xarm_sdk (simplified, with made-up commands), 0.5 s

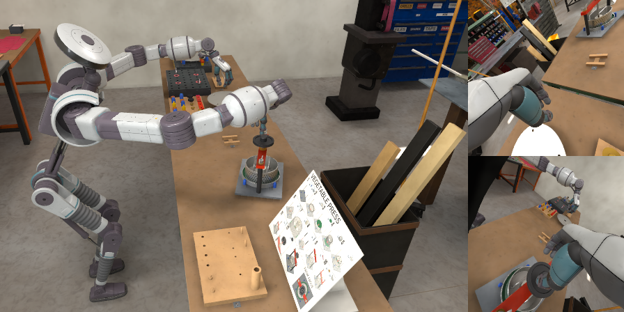R 818 -338 282, -1 2 -100, -7 100 2, 58, tips 21 19 153, 30 97 155, 6 97 155. L 883 416 192, 0 0 -100, -71 71 0, 16, tips 21 -40 153, 30 -76 155, 6 -76 155. Base. Camera 208 -1744 1107, 28 79 -54, 95 -32 3
right.set_servo_cartesian([818.0, -338.0, 282.5, 178.6, -0.3, -176.0])
right.set_gripper_position(412)
right.move_thumb(20.9, 19.1, 153.4)
right.move_index(29.7, 97.1, 154.7)
right.move_middle(5.6, 97.3, 154.6)
left.set_servo_cartesian([882.9, 415.8, 192.4, 179.9, 0.2, -135.2])
left.set_gripper_position(113)
left.move_thumb(21.2, -39.7, 153.3)
left.move_index(29.8, -76.1, 154.9)
left.move_middle(5.8, -75.9, 154.6)
base.move(0.0, 0.0, 0.0)

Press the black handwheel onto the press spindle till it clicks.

right.set_servo_cartesian([727.8, -327.6, 315.6, 178.3, -0.4, -176.0])
right.set_gripper_position(569)
right.move_thumb(21.8, 7.5, 153.4)
right.move_index(29.7, 107.0, 154.7)
right.move_middle(5.5, 107.2, 154.6)
left.set_servo_cartesian([882.7, 415.0, 193.2, 179.9, 0.3, -135.2])
left.move_thumb(21.2, -39.8, 153.3)
left.move_index(29.7, -76.0, 154.9)
left.move_middle(5.8, -76.5, 153.7)
base.move(0.0, 0.1, 0.0)
